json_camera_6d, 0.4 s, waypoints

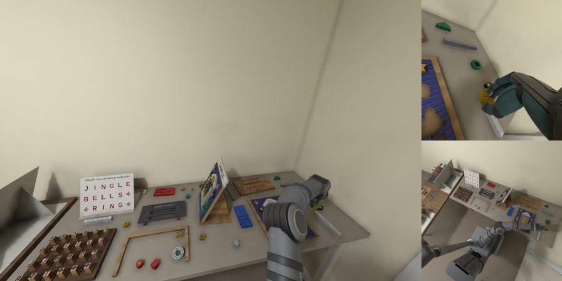R 520 323 714, 0 92 39, 82 -22 53, 16, tips 12 26 104, 20 55 105, 5 54 105. Base. Camera 672, 0 -92 -39
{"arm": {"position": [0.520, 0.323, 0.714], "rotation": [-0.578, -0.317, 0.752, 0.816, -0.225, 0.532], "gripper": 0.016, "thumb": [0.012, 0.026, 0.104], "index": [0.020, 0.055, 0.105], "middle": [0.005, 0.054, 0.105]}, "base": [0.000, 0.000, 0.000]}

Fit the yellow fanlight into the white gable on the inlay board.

{"arm": {"position": [0.474, 0.326, 0.702], "rotation": [-0.867, -0.192, 0.460, 0.499, -0.338, 0.798], "gripper": 0.001, "thumb": [0.013, 0.041, 0.099], "index": [0.019, 0.046, 0.102], "middle": [0.004, 0.046, 0.102]}, "base": [0.000, 0.000, 0.000]}
